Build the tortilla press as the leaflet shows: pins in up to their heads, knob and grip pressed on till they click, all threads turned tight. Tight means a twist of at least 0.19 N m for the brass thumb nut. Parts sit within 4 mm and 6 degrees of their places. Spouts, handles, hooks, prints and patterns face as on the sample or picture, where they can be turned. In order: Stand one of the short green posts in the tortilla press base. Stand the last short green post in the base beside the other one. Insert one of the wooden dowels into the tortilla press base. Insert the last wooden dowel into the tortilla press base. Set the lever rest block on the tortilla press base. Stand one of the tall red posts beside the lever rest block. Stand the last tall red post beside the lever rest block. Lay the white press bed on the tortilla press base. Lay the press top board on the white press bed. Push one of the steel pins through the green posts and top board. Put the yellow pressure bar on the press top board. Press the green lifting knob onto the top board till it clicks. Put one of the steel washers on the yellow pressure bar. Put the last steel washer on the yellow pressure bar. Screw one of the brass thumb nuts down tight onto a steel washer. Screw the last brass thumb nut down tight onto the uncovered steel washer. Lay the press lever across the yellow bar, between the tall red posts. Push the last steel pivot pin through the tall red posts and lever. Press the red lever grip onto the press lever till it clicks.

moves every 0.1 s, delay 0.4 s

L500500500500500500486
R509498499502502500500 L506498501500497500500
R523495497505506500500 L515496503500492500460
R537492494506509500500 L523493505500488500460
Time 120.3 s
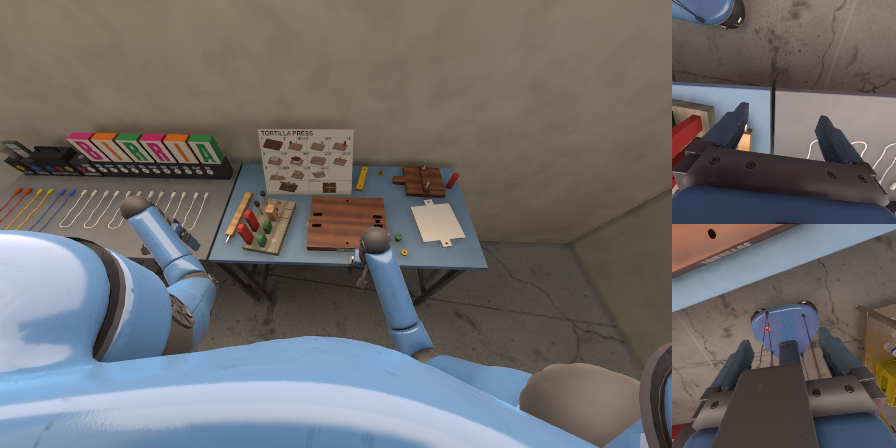C557 R524686318500600500599500485094e550651247 L358686344500600500401500516094e413638288

R547490492506511499500 L528489506500484500468
R551490491505512499500 L529487507500482500500
R551490491504512498500 L529486507500483500500
R551490492503513498500 L528488507501483500500
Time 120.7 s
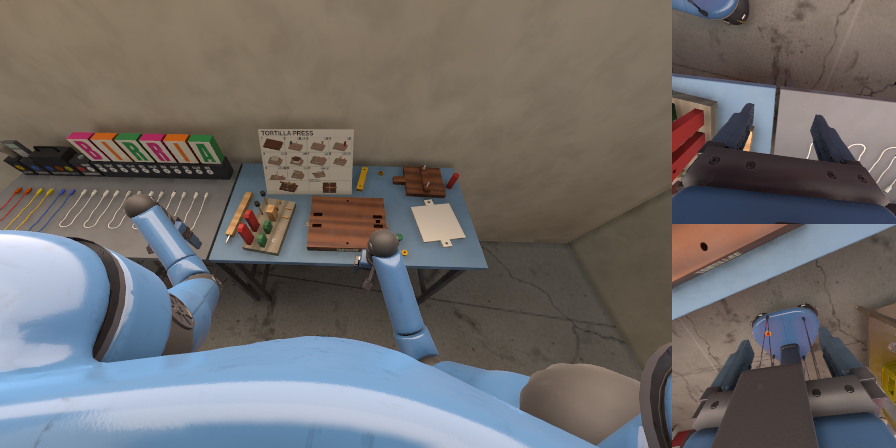C557 R531685317500600505598501479094e552652243 L362686345500600500400500507073e415639287

R551489492502513498500 L527490508502482500500
R551489491502512498500 L528491508503482501500
R551489491503512498500 L528492508504483501500
R552490491504513497500 L528494508504483501500
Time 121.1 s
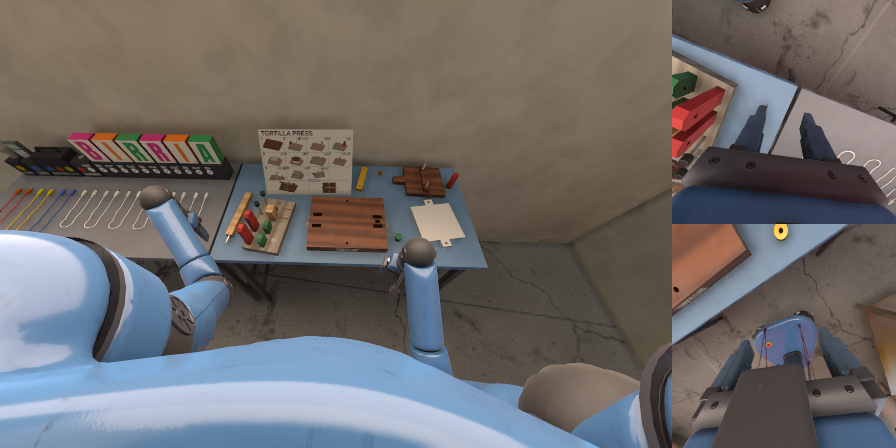C557 R553680314503599512592502461094e554652234 L374680349499600500402499481048e421641287

R552490491504513497500 L529495508503483500500
R551490491503512498500 L529497508503483499500
R551489492502512499500 L528499508503482499500
R547490493502511499500 L527501507502482498500
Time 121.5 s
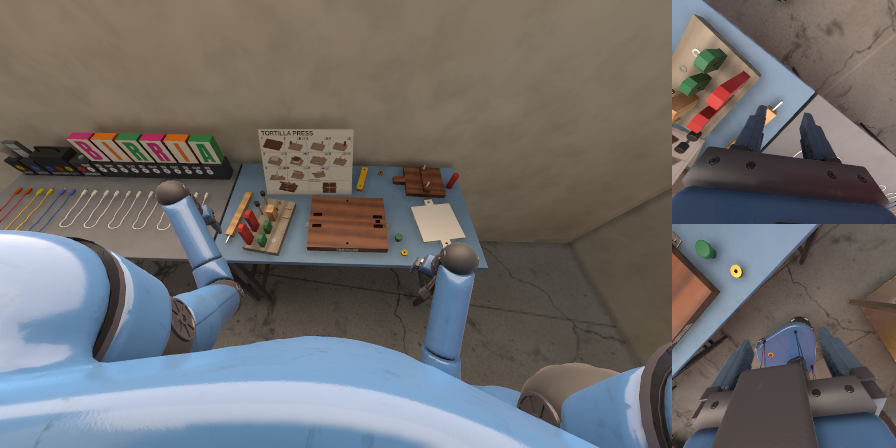C557 R576676310507599515583503444094e553652231 L387676352497600505411500455048e427644285

R539492494502510499500 L527503506500483497500
R525495495501506499500 L527504506500483497500
R510498498501502499500 L527506506500483498500
L526508505499482498500
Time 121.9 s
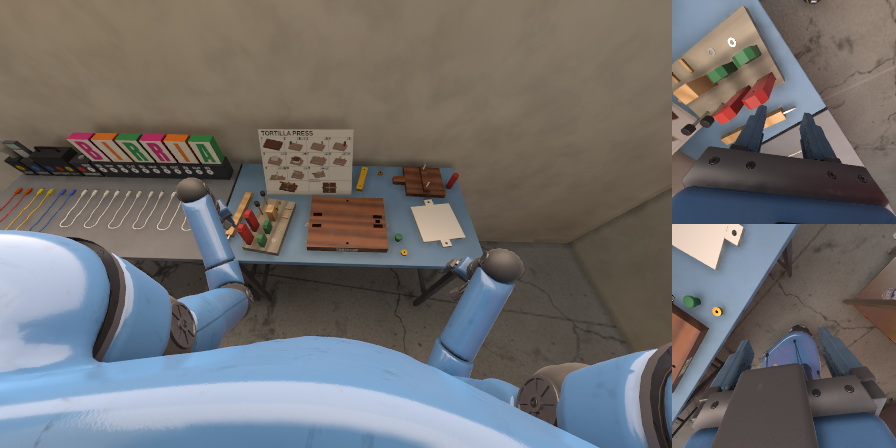C557 R598671306512598518571504430094e554652235 L400675356496600508426503433048e433646283

R499499500 L524510504497482497500
L522513504496483497500
L520516503496483498500
L514517502497484499500
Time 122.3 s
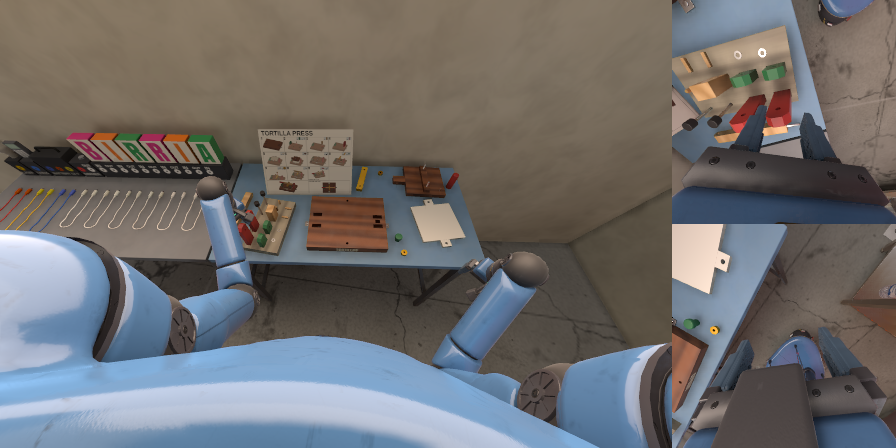C557 R607670304514597519566505425094e556652238 L412677358497600507447504415048e437646283

L507516501499487499500
L503511500500492499500
hold
L500501500
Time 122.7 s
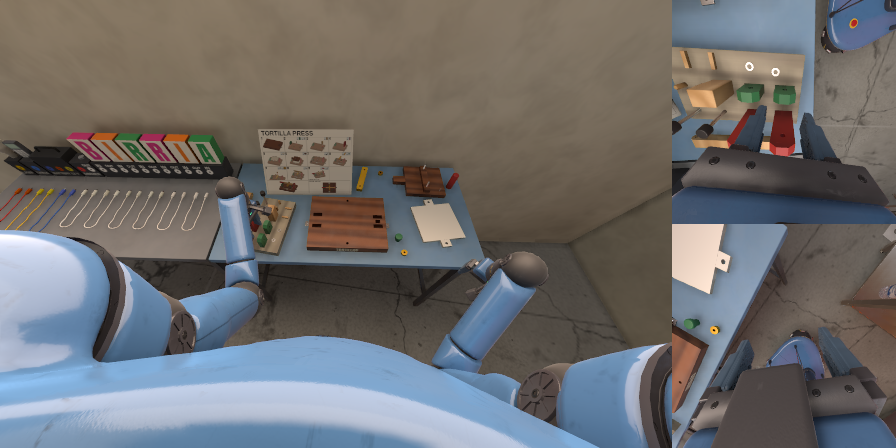C557 R607669304514597519566505425094e556652238 L422684360499600501471500404048e440646284

L500500500500500500500
hold
L500505499
L499514498
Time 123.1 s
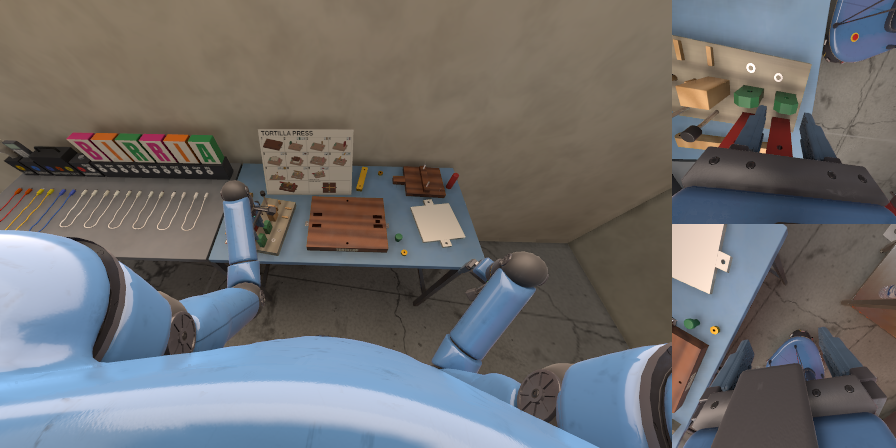C557 R607669305514597519566505425094e556652238 L423688360500600500481500402048e440646284

L499521498
L500523498
L500521499
L500518500
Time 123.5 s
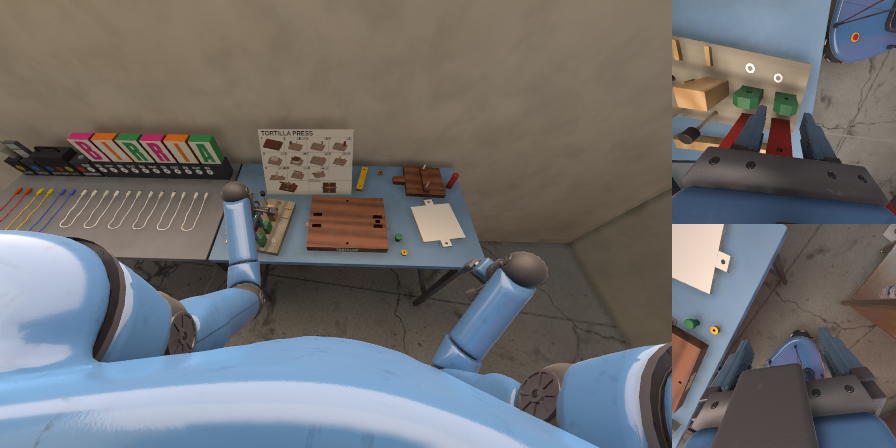C557 R607669305514597519566505425094e556652238 L423690360500600500481500402048e440646284

L500515500
L500511500
L500506500
hold
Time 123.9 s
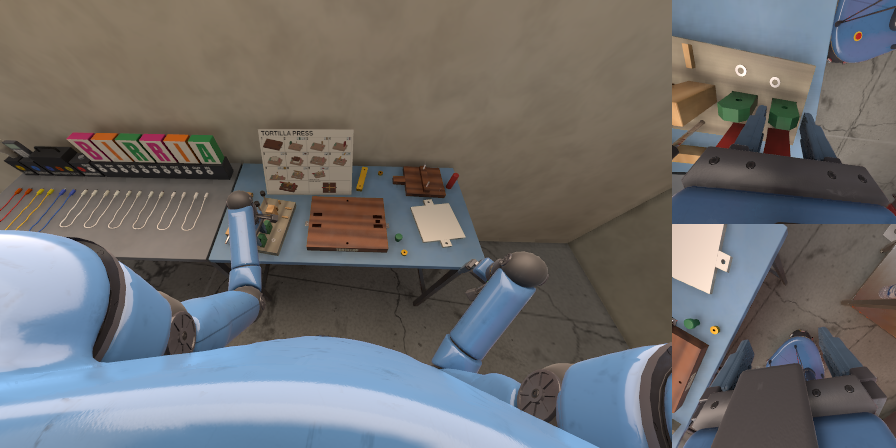C557 R607669305514597519566505425094e556652238 L423699359500600500481500402048e441647282

hold
L500499500500500500460
L500499500500500500460
L500499500500500500460
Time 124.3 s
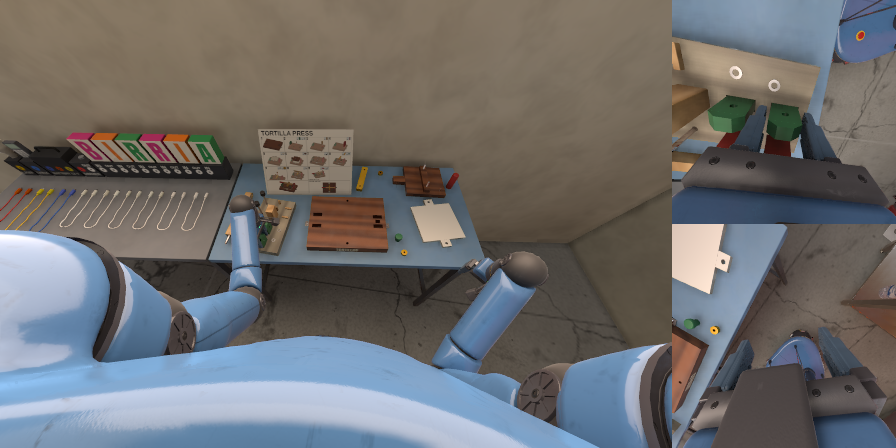C557 R607669305514597519566505425094e556652238 L423704359500600500481500402048e441647282

hold
L500500500500500500460
hold
hold
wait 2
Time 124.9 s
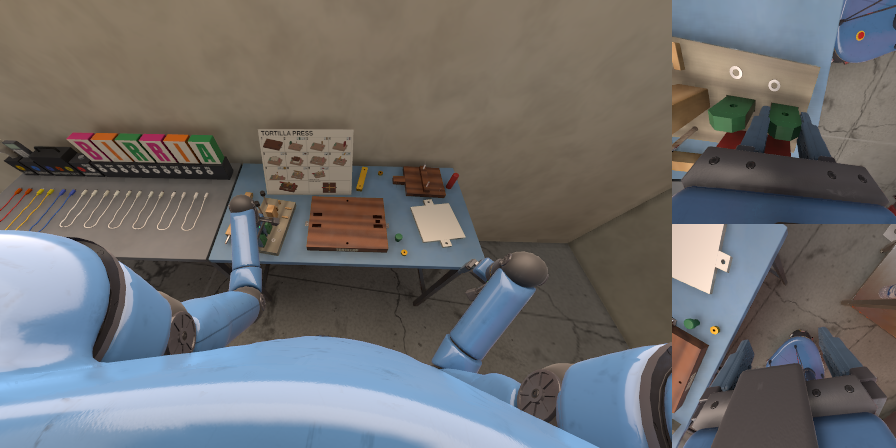C557 R607669305514597519566505425094e556652238 L423704359500600500481500402039e441647282

hold
L500483500
L500468500
L503473498500506500500
L506485497500512500500
L509492495500515500500
L511496494499516500500
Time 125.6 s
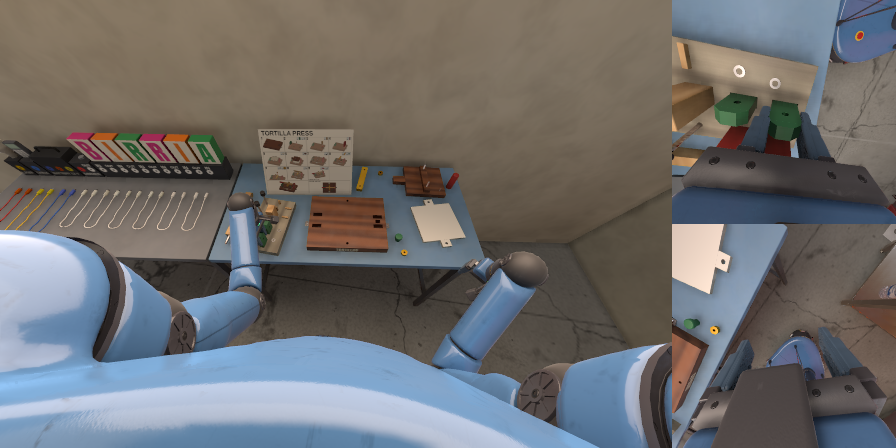C557 R607669305514597519566505425094e556652238 L423698360500600500481500402039e441647282

L512498494499516500500
L512499494500515500500
L512499493500515500500
L512499493500516500500
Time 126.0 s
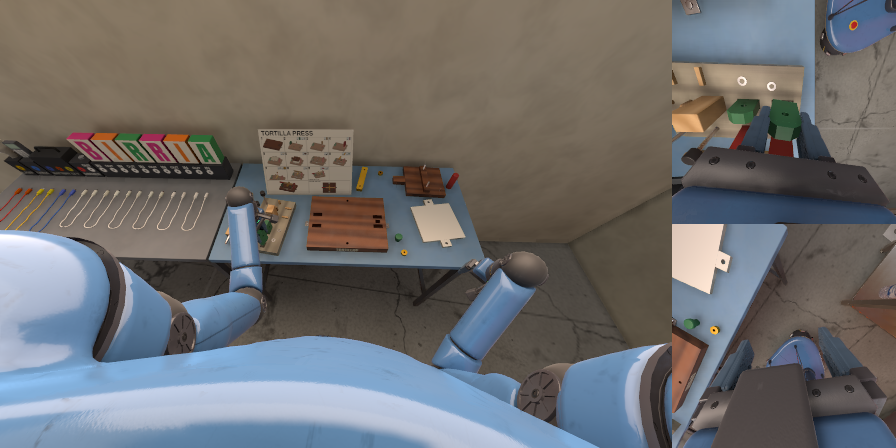C557 R607669305514597519566505425094e556652238 L426692358500600500464500407039e441647281

L513499494500516500500
L512498494500515499500
L510499495500513499500
L508499496500510500500
